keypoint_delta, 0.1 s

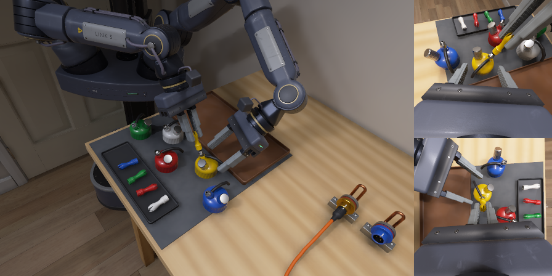R 4 451 466, 36 87 -34, -73 4 -69, 14. L 67 497 441, -67 71 -21, -30 0 96, 70. Camera 545, 6 70 71, 100 -8 0

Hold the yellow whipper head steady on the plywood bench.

R500500500490500490510499510 L496504499
